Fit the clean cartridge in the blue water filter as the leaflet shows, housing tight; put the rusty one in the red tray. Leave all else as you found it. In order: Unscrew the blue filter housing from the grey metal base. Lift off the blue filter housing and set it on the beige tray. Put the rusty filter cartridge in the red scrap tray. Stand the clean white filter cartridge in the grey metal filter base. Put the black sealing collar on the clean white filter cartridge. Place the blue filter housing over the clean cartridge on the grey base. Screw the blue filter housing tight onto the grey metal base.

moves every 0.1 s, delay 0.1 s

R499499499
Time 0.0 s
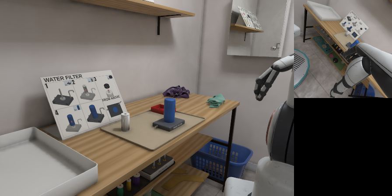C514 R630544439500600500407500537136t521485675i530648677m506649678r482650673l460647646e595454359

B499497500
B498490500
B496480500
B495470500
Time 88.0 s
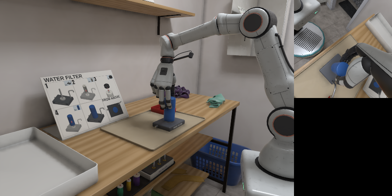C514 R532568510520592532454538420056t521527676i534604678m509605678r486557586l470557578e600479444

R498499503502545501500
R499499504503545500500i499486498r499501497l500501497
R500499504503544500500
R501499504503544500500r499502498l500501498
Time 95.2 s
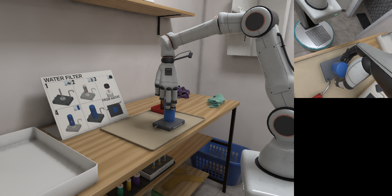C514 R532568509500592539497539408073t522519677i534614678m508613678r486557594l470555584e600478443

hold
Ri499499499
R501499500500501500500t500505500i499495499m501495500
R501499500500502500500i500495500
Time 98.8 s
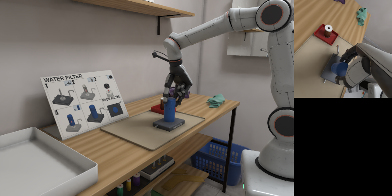C514 R533569511469593478571538559056t522527677i534604678m508604678r486560580l469560572e607474434

R502500495497554501500
R501500494498554501500
R500500494499554501500
R499500495499554502500
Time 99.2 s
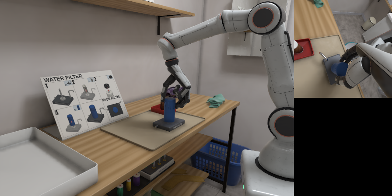C514 R533569510463592508592538487056t521527677i534603678m508604678r486560580l469560572e602476438

R498500495499552503500
R498500496499547503500
R498500497500538503500
R499500498501526502500
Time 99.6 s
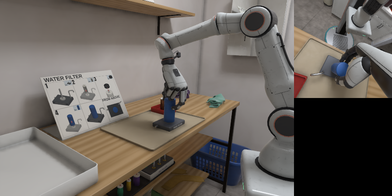C514 R533569510479593531555538426056t521527677i534603678m508604678r486560580l469560572e598478442

R500500499501512502500
hold
hold
R501500500501499502500t502524495i498490498m501489497r500501499
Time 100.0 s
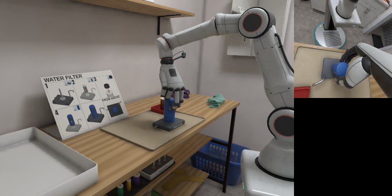C514 R533569509487593535535538414056t521526677i534603678m508604678r486560580l469560572e598479443

Rt501510499i499496500m500496499
R501500500502498501500t500499500i500501500m500501500r500499500
R502500500502495501500t500499500r500499500
R502499500501487501500t500499500i500502500m500502500
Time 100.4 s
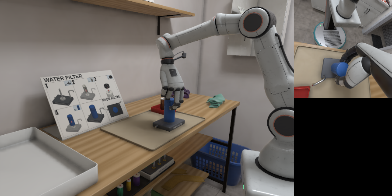C514 R533569509486593535536538415058t521525677i534604678m508604678r486560579l469560572e598479443

R502497501501478501500t500499500i500502500m500503500
R503495502501465500500t500497500i500505500m500505500r500500501l500500501
R504494503500454500500t500494500i500507500m500507500r500500505l500499502
R503494504500448500500t500496500r500499505l501498504
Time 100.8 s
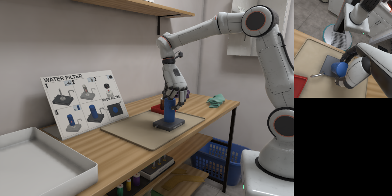C514 R533568510473592529562539432064t522523677i534608678m508608678r486560580l469560572e600478441

R503495505500446499500m501503500r500498509l501497508
R502497505500445499500l501498504
R500498505500446499500r500499507l500500502
R499499505501446499500r500500503l500500502
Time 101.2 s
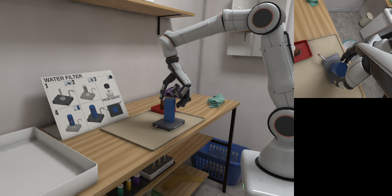C514 R533566510460592500592540498073t522519677i534613678m509613678r486558589l469557580e603476437

R498499505501446500500r500500503
R497499504500445500500l500500502
R496499503500445500500l501500502
R496499502501447501500
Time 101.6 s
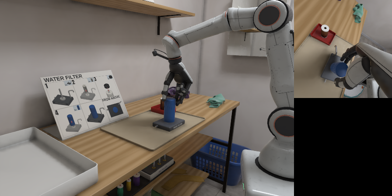C514 R533566511474592471563539567073t522519677i534613678m509614678r486557594l469557582e607474435

R496499501501450501500l501499502
R496499500501453501500
R496499500500455501500
R496499499500457502500
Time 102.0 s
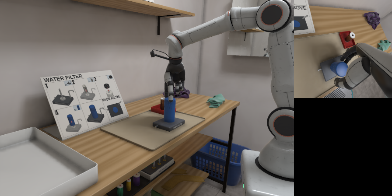C514 R532566511502592461498539592073t522519677i534613678m509614678r486557594l470556584e608474434

R496499498500458502500l500500501
R497499497500458501500
R498499497500458501500
R498499497499459502500
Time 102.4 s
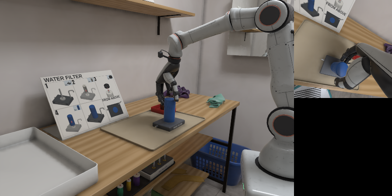C514 R532566511526592470442540571073t522519677i534613678m509614678r486557594l470556585e608474436

R498499496499459501500
R499500496499459501500
R499501495499458501500
R501502496499458501500
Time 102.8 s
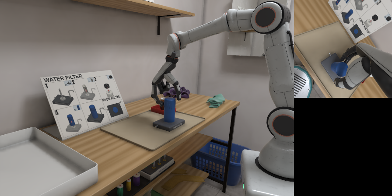C514 R532566510538592492411539522073t522519677i534613678m509614678r486557594l470556585e606475439

R501503495499458500500
R501504495498458500500
R502504496498463500500
R502503498499471500500
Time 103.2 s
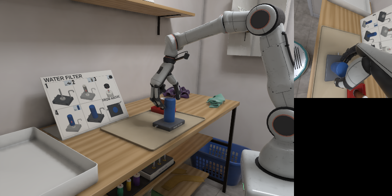C514 R532568510535592517416539463073t522519677i534613678m509614678r486557594l470556585e603477442

R502502498499483499500
hold
hold
Rt500503500i500498500m500498500
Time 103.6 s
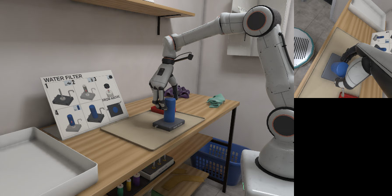C514 R532569510529592526430539440073t522519677i534613678m509614678r486557594l470556585e602478443

R501499500500502500500t500505500i500495500m500495500
R501499500500502500500t500505500
R501499499500502500500t500505500i500495500m500495500
R500499499500502500500t500504500i500495500m500495500
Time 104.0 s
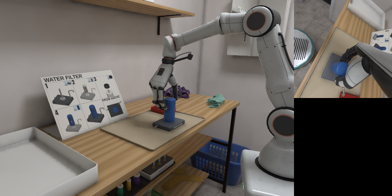C514 R532569510530592525429539442065t522523677i534609678m509609678r486557594l470556585e602478443

R500499500500503500500t500504500i500495500m500495500
R501499500500504500500t499500500i499500500m500499500
R501499500500505500500t500510498i499496499m500496499r500500498l501500498
R500500501500512500500t502521496i499491498m499491497r500500496l501500496
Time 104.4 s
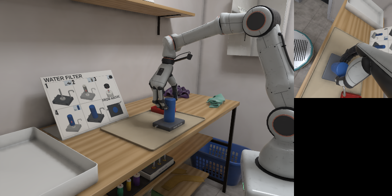C514 R532569510532592523426539445060t521525677i534606678m509606678r486557594l470556585e602478443

R500500502501521501500t503528494i499487498m499487496r500500496
R499499503501532500500r500500496l501501496
R499499504501540500500t502527495i499486498m500486497r500500496l501501496
R500500504501543500500t502527494r499500496
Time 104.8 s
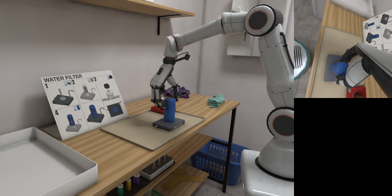C514 R532569510537592512413539471056t522528676i534605678m509606678r486557589l470556580e603477442

R501500504502543500500r499501496l500501497
R502500504502543499500r500501496l500501497
R502500503501542498500
R503500503501542498500m499486496r500501496l500501497
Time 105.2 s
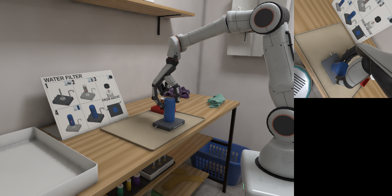C514 R532569511535593486413538530056t522527676i535604678m509606678r486558584l470558576e606475439

R503500502501541498500
R504500502501541498500
R504501502500541498500r499502499l500501499
R505501501500541498500
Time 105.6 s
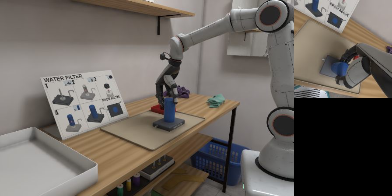C514 R532569511520593468449538577056t522527676i534604678m509605678r486558580l469559573e609474435

R505501501500543498500
R505501500499545498500r500502499
R505501499499546498500
R505501498499548499500
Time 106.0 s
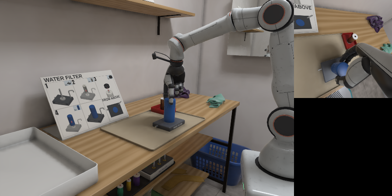C514 R532569511496593462506538592056t522527676i534603678m509605678r486560580l469560572e609474433

R505501497498550499500
R505501497498552499500
R504501496498551499500
R503502495498551500500
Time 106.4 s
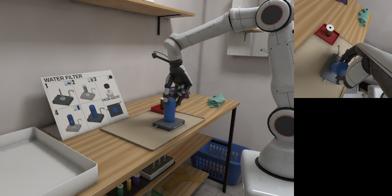C514 R533569511470592476568538562055t521527676i534603678m508605678r486561579l469560572e607474434

R502502495497551500500
R501502495497548501500
R501502495498541501500
R500502496498534501500
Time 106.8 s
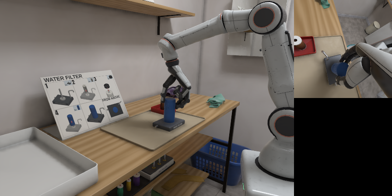C514 R533569511462592503592538498055t519527676i534602678m509605678r486561579l469560572e603476437

R500502496498527502500t507528494
R500502497498521502500
R499502496498518502500t512528495i497490498
R500502497498513502500
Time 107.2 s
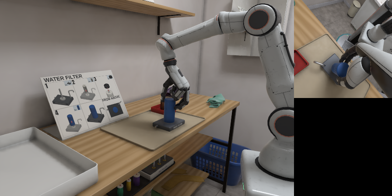C514 R533570510467592519584538460054t514527676i536601678m509605677r486561579l469560572e600477440

Rt516528495
Rt518528495i496489498
hold
Rt515526496i497490498m499488497
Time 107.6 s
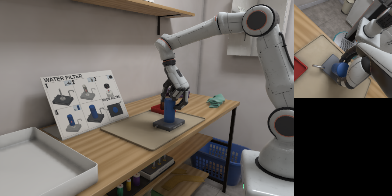C514 R533570510469593521580538453055t513527676i535602678m509604677r486561579l469560572e599478440

Rt508512499i499495499m500495499
Rt499500500i501500500m500501500
R500501499t499499500i500501500m500502500
Rt500499500i500502500m500503500
Rt501499500i499502500m500503500
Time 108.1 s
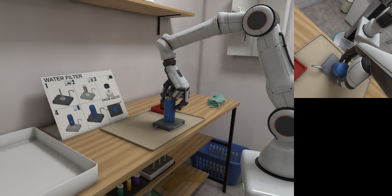C514 R533570510468592521579538451059t512524676i536603678m509606677r486561579l469560572e600478440

Rt501497500i500503500m500504500
Rt505491500i499512500m500509500r500498506l501497504
Rt507487500i499517500m500513500r500498505l500498504
Rr500497509l501497507
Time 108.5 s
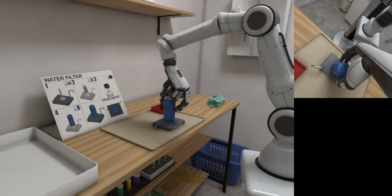C514 R533570510468592521578539451074t515518676i535613678m509614677r486560583l469558575e600478441

Rt504495501r500500506
Rr500500505l500500502
Rr500500503l500500502
Rr500500503l500500502
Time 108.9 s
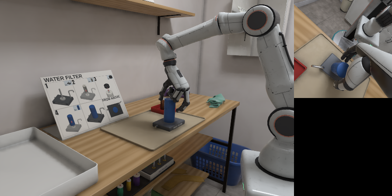C514 R533570510467592521578539451090t521510677i534622678m509621677r486559590l469556580e600478441

Rr500499502l501500502
R501492499r500499502l501500502
R501481499l501500502
R501470500l500500502
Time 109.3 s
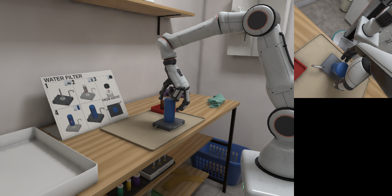C514 R533568510467592521578539451090t521510677i534622678m509621677r486557593l470556583e600477440

R501463500l500499502
R500459500
R500460500
R500467500
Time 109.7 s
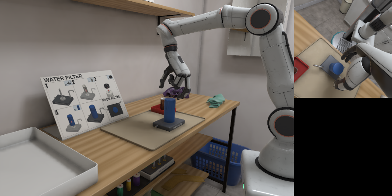C514 R533551510467592521578539451090t521510677i534622678m509621677r486557594l470555585e602477439

R500475500
R500485500
hold
hold
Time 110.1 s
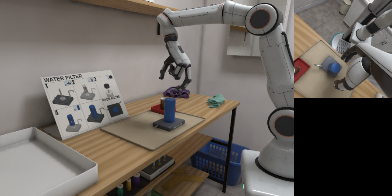C514 R533542510467592521578539451090t521510677i534622678m509621677r486557594l470555585e601477439

hold
hold
hold
hold
